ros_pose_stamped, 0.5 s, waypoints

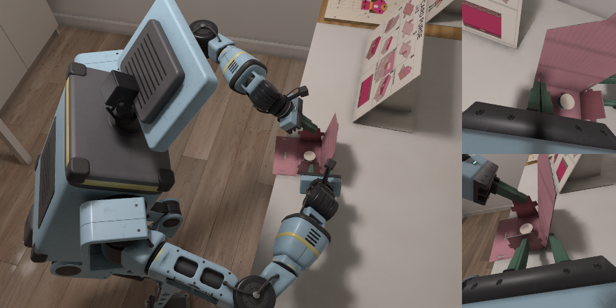R 633 -67 839, 28 79 -54, 94 -34 0, 40. L 653 78 850, 67 -23 -70, -33 -94 0, 0. Base. Camera 322 -755 2050, 4 56 -83, 98 -19 -8
right_pose: {position: {x: 0.6331, y: -0.0666, z: 0.8391}, orientation: {x: -0.716, y: -0.506, z: -0.394, w: 0.277}}
right_gripper: {position: 0.0400}
left_pose: {position: {x: 0.6534, y: 0.0778, z: 0.8502}, orientation: {x: 0.909, y: -0.153, z: 0.381, w: 0.065}}
left_gripper: {position: 0.0005}
base: {forward: 0.0000, left: 0.0000, turn_left: 0.000}

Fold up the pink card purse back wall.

right_pose: {position: {x: 0.6269, y: -0.0674, z: 0.8351}, orientation: {x: -0.716, y: -0.506, z: -0.393, w: 0.278}}
right_gripper: {position: 0.0398}
left_pose: {position: {x: 0.6529, y: 0.0770, z: 0.8478}, orientation: {x: 0.910, y: -0.153, z: 0.379, w: 0.066}}
left_gripper: {position: 0.0000}
base: {forward: 0.0001, left: -0.0001, turn_left: 0.000}
